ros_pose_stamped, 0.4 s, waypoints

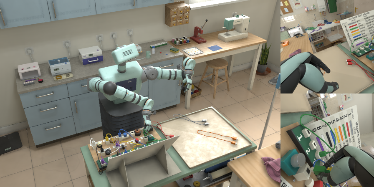R 566 -37 86, 19 -46 -87, 96 -11 27, 4, tips 13 27 104, 13 49 105, 6 37 53. L 430 333 243, 0 -51 -86, -100 0 0, 16, tips 13 -19 105, 12 -59 105, 5 -36 62. Base. Camera 1845 -609 1320, -77 33 -55, 41 91 -2
right_pose: {position: {x: 0.5662, y: -0.0369, z: 0.0858}, orientation: {x: 0.740, y: 0.621, z: -0.079, w: 0.247}}
right_gripper: {position: 0.0040}
right_thumb: {thumb_x: 0.0126, thumb_y: 0.0268, thumb_z: 0.1041}
right_index: {index_x: 0.0133, index_y: 0.0494, index_z: 0.1055}
right_middle: {middle_x: 0.0058, middle_y: 0.0375, middle_z: 0.0534}
left_pose: {position: {x: 0.4296, y: 0.3334, z: 0.2429}, orientation: {x: 0.683, y: -0.682, z: 0.187, w: 0.185}}
left_gripper: {position: 0.0158}
left_thumb: {thumb_x: 0.0127, thumb_y: -0.0194, thumb_z: 0.1047}
left_index: {index_x: 0.0125, index_y: -0.0594, index_z: 0.1054}
left_middle: {middle_x: 0.0051, middle_y: -0.0362, middle_z: 0.0620}
base: {forward: 0.0000, left: 0.0000, turn_left: 0.000}

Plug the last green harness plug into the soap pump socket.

right_pose: {position: {x: 0.5664, y: -0.0360, z: 0.0807}, orientation: {x: 0.735, y: 0.631, z: -0.061, w: 0.241}}
right_gripper: {position: 0.0000}
right_thumb: {thumb_x: 0.0136, thumb_y: 0.0318, thumb_z: 0.1030}
right_index: {index_x: 0.0143, index_y: 0.0434, index_z: 0.1035}
right_middle: {middle_x: 0.0058, middle_y: 0.0375, middle_z: 0.0545}
left_pose: {position: {x: 0.4291, y: 0.3330, z: 0.2432}, orientation: {x: 0.683, y: -0.682, z: 0.186, w: 0.183}}
left_gripper: {position: 0.0169}
left_thumb: {thumb_x: 0.0118, thumb_y: -0.0196, thumb_z: 0.1046}
left_index: {index_x: 0.0124, index_y: -0.0591, index_z: 0.1056}
left_middle: {middle_x: 0.0052, middle_y: -0.0365, middle_z: 0.0612}
base: {forward: 0.0001, left: 0.0000, turn_left: 0.000}
